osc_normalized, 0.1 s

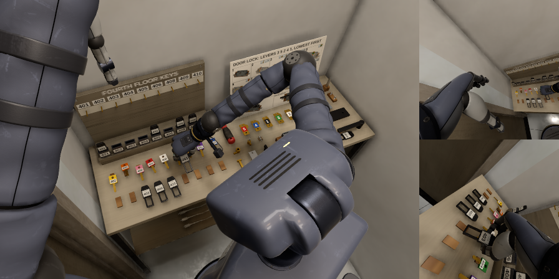R 500 -172 85, 18 -9 -98, 38 92 -2, 16, tips 15 25 124, 15 68 126, 6 43 64, -10 42 57, -22 41 52. L 413 50 762, 0 0 -100, -100 0 0, 96, tips 15 12 123, 21 -106 124, 4 -106 125, -13 -107 122, -28 -104 102. Base. Camera 53 176 1061, 37 -40 -84, -73 -69 1

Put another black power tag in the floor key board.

[0.079, 0.050, 0.036, -0.054, -0.108, -0.002, 0.98, 0.000, 0.000, 0.000, 0.000, 0.000, 0.000, 0.000, 0.000, 0.000, 0.000, 0.000, 0.000, 0.000, 0.000, 0.000, 0.000, 0.000, 0.000, 0.000, 0.000, 0.000, -1.00, 0.000, 0.000, 0.000, 0.000, 0.000, 0.000, 0.000, 0.000, 0.000, 0.000, 0.000, 0.000, 0.000, 0.000, 0.000, 0.000, 0.000, 0.000]
